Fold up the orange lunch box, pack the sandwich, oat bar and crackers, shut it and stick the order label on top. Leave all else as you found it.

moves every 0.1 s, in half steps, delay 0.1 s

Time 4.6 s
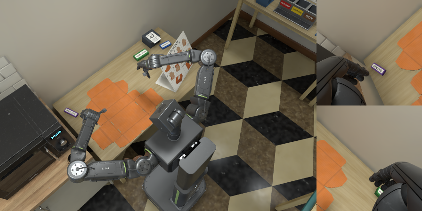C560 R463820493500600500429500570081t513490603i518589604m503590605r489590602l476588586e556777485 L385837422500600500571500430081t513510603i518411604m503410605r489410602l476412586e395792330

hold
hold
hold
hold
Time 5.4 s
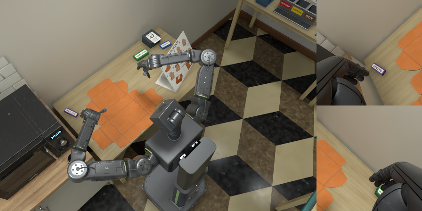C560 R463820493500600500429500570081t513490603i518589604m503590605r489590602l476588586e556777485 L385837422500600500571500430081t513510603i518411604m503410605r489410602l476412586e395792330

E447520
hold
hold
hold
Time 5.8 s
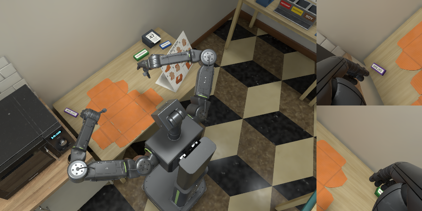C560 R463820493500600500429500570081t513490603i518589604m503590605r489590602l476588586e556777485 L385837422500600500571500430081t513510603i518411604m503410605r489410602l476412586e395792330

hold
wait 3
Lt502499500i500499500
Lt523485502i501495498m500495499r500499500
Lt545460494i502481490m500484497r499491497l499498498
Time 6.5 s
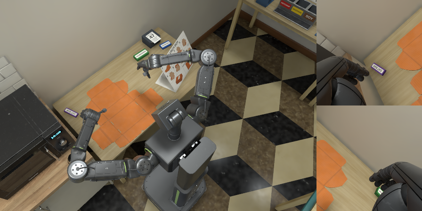C560 R463820493500600500429500570081t513490603i518589604m503590605r489590602l476588586e556777485 L385837422500600500571500430081t514509604i518411604m503410605r489410602l476412586e395792330

Lt547436477i504473482m500475492r498479490l496495497
Lt521425462i504477482m500470484r497476485l493489491
Lt492438464m500481487r497483488l491486487
Lt482463477m500490492r498491492
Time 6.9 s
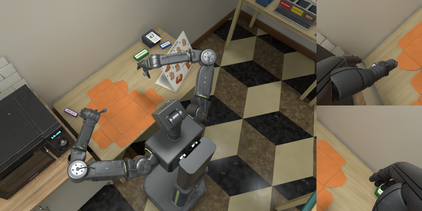C560 R463820493500600500429500570081t513490603i518589604m503590605r489590602l476588586e556777485 L385837422500600500571500430044t566438578i522384587m503380594r487388591l472406581e395792330

Lt489486491i500497496m500494495r499493493
Lt492495499r499495495
Rt502501500i500501500 Li500498498m500497497l499498497
Rt523515502i501505498m500505499r500502500 Lt496498500
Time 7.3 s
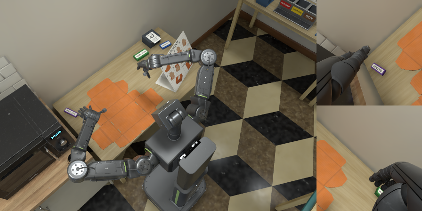C560 R463820493500600500429500570081t513490603i518589604m503590605r489590602l476588586e556777485 L385837422500600500571500430025t549414563i522380582m503372587r485379582l467398574e395792330

Rt545540494i502519490m500516497r499509496l499503498
Rt547564477i504527482m500526491r498520490l496506496
Rt521575462i504523482m500531483r497522487l492512490 Lt501500500
Rt492562464m500522485r497522484l492513488
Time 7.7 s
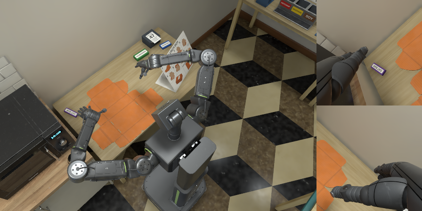C560 R463820493500600500429500570061t563537592i521611592m503611600r488604596l474591583e556777485 L385837422500600500571500430025t547413562i522379581m503371586r485378582l467399574e395792330

Rt482537477i501504495l494508492 Lt499500500
Rt489514491i500504496m501505495r499507493
Rt492505499l499502498 Lt497499500
R499516502500498500500l499502498 L502514507500504500500t499499500
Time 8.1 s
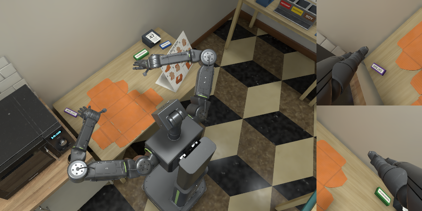C560 R463820493500600500429500570026t551586562i522620582m504628586r486621582l467602574e556777485 L385837422500600500571500430025t547413562i522379581m503371586r485378582l467399574e395792330

R491560511498492499500t496502500i500501499 L503554524498512499500t498499500
R482606521497486497500i500501498l500502498 L503596542497520497500t501500500
R475638529497482497500l500501498e468548528 L502626555495524496500
R471650530497480497500t501500500e464564532 L500638561495528496500
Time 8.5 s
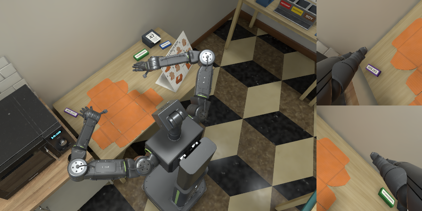C560 R461829495501600499426502567025t547587563i522621581m504629585r486622582l466604571e555779486 L385846426501600499567498426025t546412562i522379581m503371586r485378582l467398574e394794332

R472652529498480496500i500501499e462568531 L500640558495528496500t499500500
R475654526498480496500l500501499 L499642552495528496500t501500500e491556572
R476654527497480497500 L498642548497528497500t501500500e495558575
R475654526497480497500t499500500i500501498e449576522 L495644546497528497500t501500500
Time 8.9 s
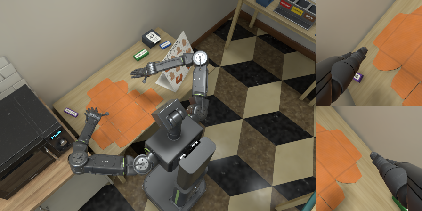C560 R456853500504600498419505558025t548587562i522621581m504629585r486622582l467603572e549789491 L385868435503600495555494417025t547413562i522379581m503371586r485378582l467398573e391802343

R475656526497480497500l499501498e449588519 L490644542497528497500
R474656527497480497500 L486646538497524497500t499500500
R475656526498482499500i500501499 L484646531
R475654526498484499500l500501499 L485630524
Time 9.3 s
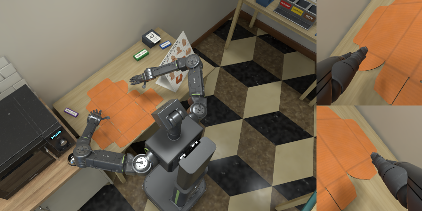C560 R452878504507600496413508549025t547587562i522620583m504629585r486622582l466603572e541801494 L383891442504600492542491410025t547413562i522379581m503371586r485378582l466398573e391811354

R476654524e429584496 L490590512l500500499
R480638520i501501498l500501499e433576492 Ll500499498
R487594512l500501498 Ll500500499
Ll500500499
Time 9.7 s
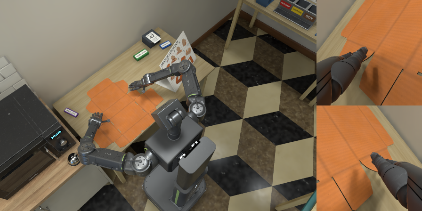C560 R449901508508600495411509544025t547587562i522621582m504629585r486622582l466604571e531814494 L381905445504600492540491409025t546413562i522379581m503371586r485378582l467399574e393822361

Ri500501499 L501500498
Rl500501499 Ll500499499
hold
Ri500502498l500501499 Ll499497496
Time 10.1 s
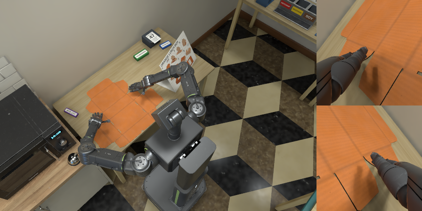C560 R448905509508600496411509544025t547587562i523621581m504629585r486622582l467603572e528818494 L381905445504600492540491409025t546413562i522379581m503371586r485378582l467399575e393822361

Rl500501498 L501498498
hold
R503496497 L503496497
Rl500501499 Ll500498497
Rl500501499
hold
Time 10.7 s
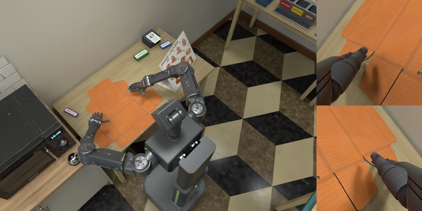C560 R448905509507600496411509544026t547587562i523621581m504629585r486622582l467603572e528818494 L381905445504600492540491409025t546413562i522379581m503371586r485378582l467399574e393822361

Rl499501498
hold
R501500498
R503514497l500501499 L501514498
R503534497l500501499 L503532497
R504546495 L503544497
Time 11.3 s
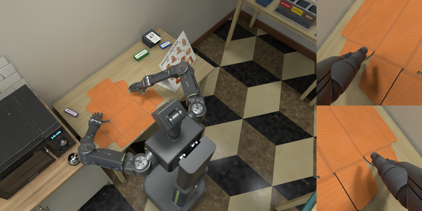C560 R448906509507600496411509544026t547587562i523621581m504629585r486622582l466603572e528818494 L381906445504600492540491409025t546413562i522379581m503371586r485378582l467398574e393822361

R505546494l500501499 L507544495e508524515
R512532486 L515532489
R524516478 L527518478
R542504473 L546506471
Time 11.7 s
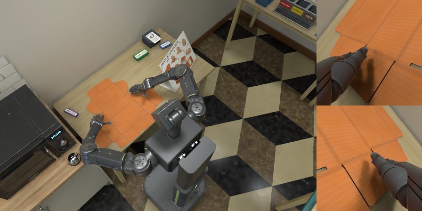C560 R449913508508600496411509544026t547587562i523621581m504629585r486622582l466604571e527822493 L382912444504600492540491409025t546413562i522379581m503370585r485378582l467398574e394826363

R559500472 L563500467m501500499
R569500473500498500500m499499501 L574500469500498500500m501500500l500501500
R575500472 L579500470m501501502
R576500473m499498502e564494503 L579500470m501503503
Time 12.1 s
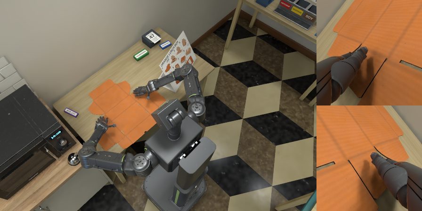C560 R457913504507600496410508544026t547587562i523621581m504630584r486622582l466604571e535823494 L391913439503600492541492409026t546413562i522379581m503369583r485378582l467399575e393827358

R576500473498498499500 L580500469m501504504l499497496e499510483
R576500473 L580500469m501505505
R576500471498498499500m500498502 L581502467498498499500m501502502
R572500472 L577502469
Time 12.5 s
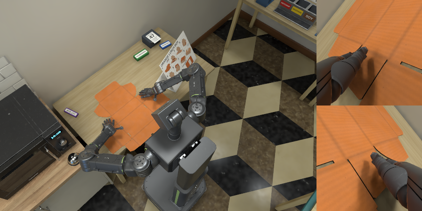C560 R469913500507600496410508543026t547587562i523621581m503629585r486622582l466604571e546822494 L403913435503600493542493409025t546413562i522379581m503371586r485378582l467399575e393829354

R566500476m501498503 L570502471m502501500l500498497
R555500479 L558502476m502501500
R544500483500498500500 L547502480m503501499
R529500488m500497503 L532502488m503501499
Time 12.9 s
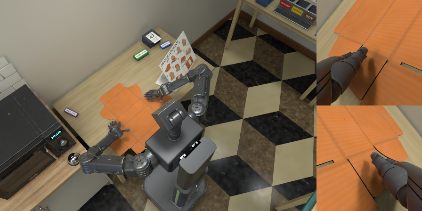C560 R480913496507600496410508542026t547587562i523621581m504630585r486622582l466604571e559822492 L415912431503600493543493410025t546413562i522379581m503372586r485378582l467399574e394832352

L518502492m503501499
Lm503500498
Lm502500497
Lm502499496
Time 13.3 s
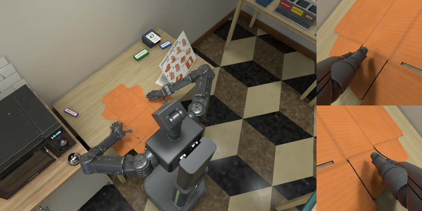C560 R482913496507600497409508542025t547587562i523621581m504629585r486622582l466604571e561822492 L417912430503600493543492410025t546413562i522379581m504371586r485378582l467399574e394833352

L501502498
Lm501501498
R500490494498498499500 L493490499502500501500m499500501
R495462488498492499500 L472464502506502502500m499500503e491470486
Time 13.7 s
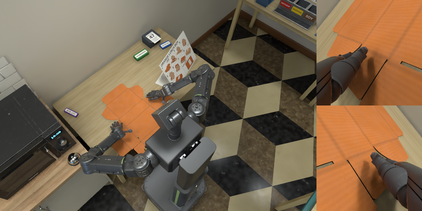C560 R482913496507600497409508541025t547587562i523621581m504629585r486622582l466604571e561822492 L417913430504600492542491410025t546413562i522379581m505371582r485378582l467398574e394833352

R498444469500480500500 L440446498512506505500m499498500
R514446435502466501500m501500500e538482490 L401450488522512508500m499501502
R533462398502454501500m500501499e550490485 L378470482528518511500
R552478367500448503500m500502498 L377492489532526512500
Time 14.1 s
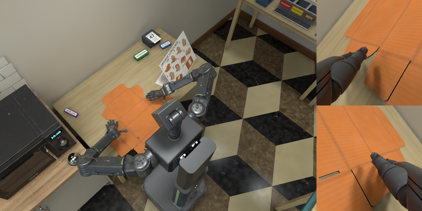C560 R483906490507600497405508531025t547587562i523621581m504627587r486622582l466604571e563819492 L407906430501600499539499408026t546413562i522379581m504370584r485378582l467398574e392828347

R560486348500446503500 L392508502533536510500l500501500
R567492341499444504500 L410524518533542510500
R565496340499444504500 L432528523530542508500
R563508345498442506500e534524479 L457522519l499497496
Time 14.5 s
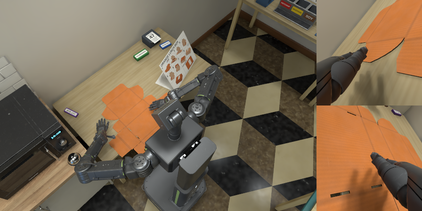C560 R493904464506600500400506498025t547587562i523621581m504629586r486622582l466604571e574820487 L389908432497598519518519404025t546413562i522379581m504371585r485378582l467401576e392828339

R556522350498442506500e516534488 L479512509511516502500
R552538357498442509500
R545550375498448509500 L500500500502502501500
R529558414496464507500
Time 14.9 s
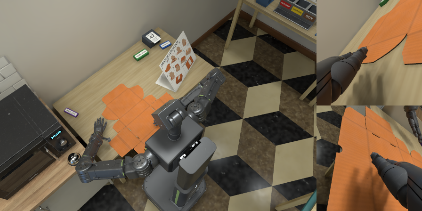C560 R500907445502600501404502471025t547587562i523621581m504629586r486622582l466604571e577824485 L386910433497597524511524404025t546413562i522379581m504371585r485378582l467399574e393830340

R514558454
R501558487
R496550502 L506500508
R495534503 L515502534506502500500
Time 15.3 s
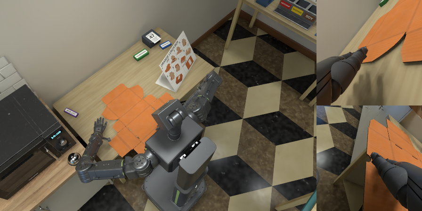C560 R502916437499600500408499460026t547587562i523621581m504630584r486622582l466604571e573831486 L386910433497597524511524404025t546413562i522379581m504371585r485378582l467399574e393830340

Rr499500500 L526504562510502501500
Rm500499501r499500500 L534506580511504502500
L536506587511504502500
Rr499499501 L537504588513504501500
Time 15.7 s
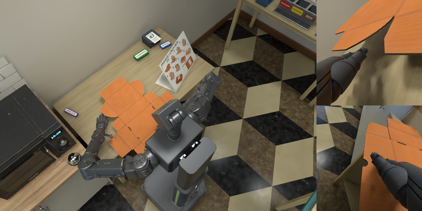C560 R502919438499600500408499460026t547587562i523621581m504629585r486623581l466604571e572833486 L390911443497596528509528404025t546413562i522379581m504371585r485378582l467398574e394834344

Rm499499501 L532504579513504501500
Rm499500500r499499500 L522502554
Rr499499501 L513500527l500501500
hold
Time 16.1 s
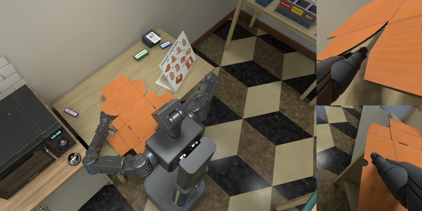C560 R502919438499600500408499460025t547587562i523621581m504629585r485622581l466604571e571833486 L394911454498594533507533406025t546413562i522379581m504371585r485378582l467398574e397840353

Rr499498502 Li500500499
R501500498 Ll499497496
Li500500499
Rr499498502 Li500500501
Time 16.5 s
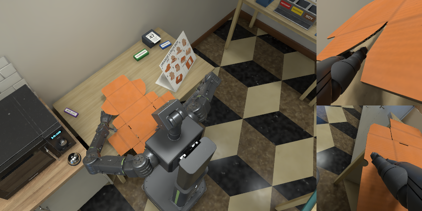C560 R502919438499600500408499460025t547587562i523621581m503629585r485622581l466604571e571833486 L395911455498594534507534406025t546413562i522380581m504371585r485378582l467400575e397841354

Rr499499501 Li500500501
R503502500 Ll500498497
hold
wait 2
R494470489500510503500
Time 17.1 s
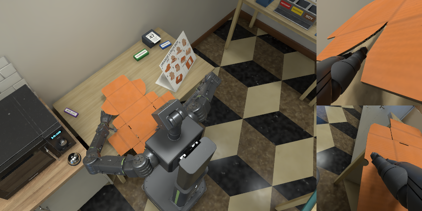C560 R502920438499600500408499460026t547587562i523621581m503629585r485622581l466604571e572833486 L395911455497594534507534406025t546413562i522380582m504371585r485378582l467399574e397841354

R486442480499522507500
R466436475498538511500r500499503 Li500499499
R445452478497548516500r501500501
R425472485497556519500r501500500e464558495 Li500501500
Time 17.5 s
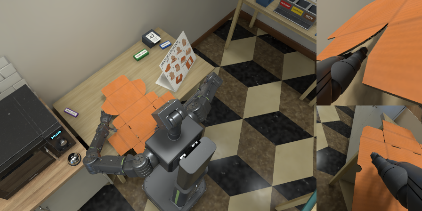C560 R500913436497600499405497468026t547587562i523621581m503629585r484621582l466604570e574833484 L395911455497594534507534406025t546413562i522379581m504371585r485378582l467399574e397841354

R414482489499558520500 Li500502501
R413488490499560520500r500501499 Li500501500
R417492489500560518500
R427498487501562514500 Li500499499
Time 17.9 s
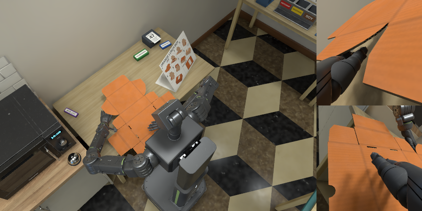C560 R488910434488599500401488498026t547587562i523621581m503629585r485621582l466604571e568843483 L394911455497594534507534406025t546413562i522381582m504371585r485378582l467399574e397841354

R434506485501562511500 Li500499499
R439512482502562507500
R444516483502560507500e450610420
R461522487502544504500e479590421 Li500499500
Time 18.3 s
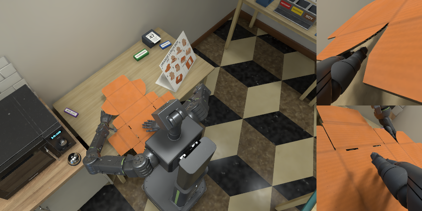C560 R476910432482598506407481531026t547587562i523621581m503629585r485622582l466604571e557858478 L395911455497594534507534406025t546413562i522380581m504371585r485378582l467398574e397841354

R481530491e504564435 L501496498l500501500
R495536496e514534456 L506486502504502501500i500501501
R501538498e515520471 L510474506507504501500
R501538498e514514475 L515466510511504502500i500501501l499497496
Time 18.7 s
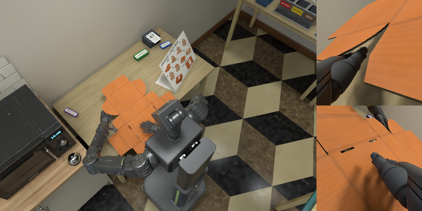C560 R471915431482598510415480548026t547587562i523621581m503630584r485622582l466604571e556871466 L395910455497594535507535406025t546413562i522380582m504371585r485378582l467400576e397841353

R501538498m501498502e513514479 L514460512513508501500
R501530498m501497504e507510485 L501456511507524501500i500499500
Ri500499501m502496505r501497504 L488448508500542500500
Rm502495507r501495506 L489438501490554502500t499499500
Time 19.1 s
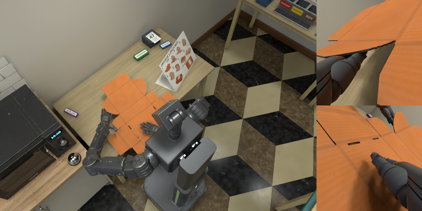C560 R471919431480597511416477548029t547587562i522623579m502634578r484626577l466604571e558872464 L396906457499592540502540408025t546413563i522379582m504371585r485378582l467399574e397841352

L499430489485558502500l500498497
R503514500i500497503m503493510r502493508 L520428477479560506500t500499499
Ri500497504m503492510 L536430471478560507500t502500499i500500499e505378546
Ri500496504m503490512r502492509 L550438470477560509500t502500498e510404538
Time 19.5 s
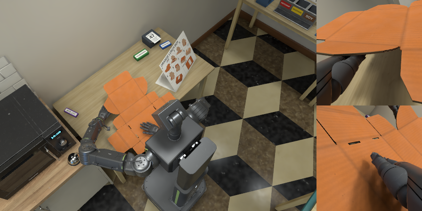C560 R471919431478597512416475548029t547587562i522623578m503635578r485626576l466604571e559873463 L397896457508594534474535410024t545412564i522380583m504371585r485378582l467399574e393820362

Ri500497503m503489513r501492509 L562448469477558509500i500500499e510430528
Ri500496503r501492509 L577464461477554512500t503500498i500501500e508446515
Ri500496503m503489512r501492509 L590478451478546513500t504500498i500498497e506452502
Ri500497501m503488512r501494507 L599498441481532513500e501466493
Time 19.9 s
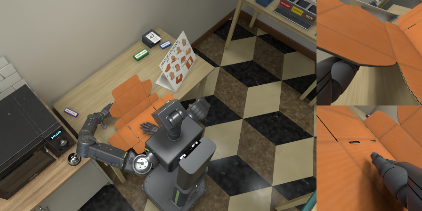C560 R471920431479597512416476548027t547587562i523621581m503631582r485623580l466604571e558873463 L405888451512597519445523419023t543412563i522383585m504371585r485378582l467399574e395807367

Ri500499500m502489511r501494507 L602518435485518511500t505501499e499476489
Ri500499499r501495506 L597542434e498492490
Ri499499499r500495505 L586556434495500503500e497508492
Ri499500498m502489511 L574562440496496502500t505502500
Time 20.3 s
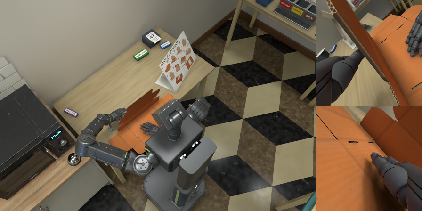C560 R471920431479597511416476548025t547587562i523620581m504629585r486621583l466604571e558872463 L420889442507599509434512426022t546412561i522382585m504371585r485378582l467398574e395802366

Ri499502497r500495504 L557560446t505503501
Ri500501500r500495505 L545554454500494500500
Ri500502500 L534546464500494500500t502502502l500501500
Rm501488512 L522532474t502502502
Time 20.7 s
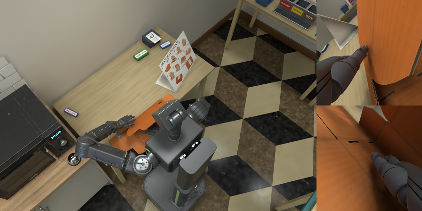C560 R471920431479597512416476548026t547587562i522621578m504630585r486621582l466604571e558873463 L431899433507599508435510425024t549413561i522382585m504371585r485378582l467398573e394805365

Ri500499502r499495505
Lt500501502l499497496
Rr499496505 L504504498
hold
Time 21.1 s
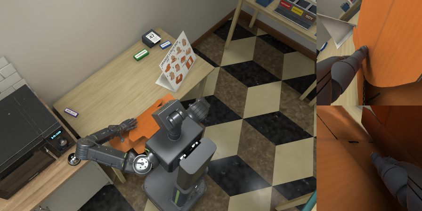C560 R471920431479597512416476548026t547587562i522621580m504630585r485621582l466604571e558873463 L433903430507599508437511423024t548413561i522382585m504371585r485378582l467400576e393808363

Rr500496504 Lt501502503
Rr500495505 L487486515500502503500t501502503
L462456541
Rr500496504 L431434567500504503500t502503503
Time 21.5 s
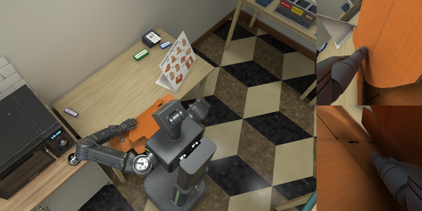C560 R471920431479597512416476548025t547587562i522621581m504630585r485621583l466604571e558873463 L433903430508599508437511423024t547413562i522382585m504371585r485378582l467399574e393808363

L404430583t500502502
L387446587500498503500t500501501i500501500
Rm501487512 L374470584502490501500t501500500i501498497
Rr499497503 L369498569502476501500t501500500e503546518
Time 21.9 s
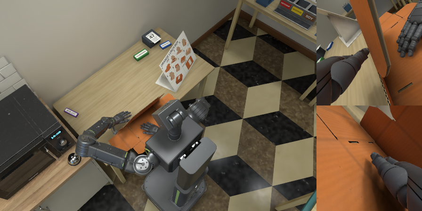C560 R471920431479597512416476548025t547587562i522621581m504630585r486621582l466604571e558873463 L421893441507599508436510424026t547415565i522382585m504371585r485378582l467399574e395804367

L367524549502460501500t500499499e498562509
R503500497 L375534513499448502500t498498498i500497496
R503480497e505502494 L385528471497440503500
R503462497e512506486 L399510439495436503500
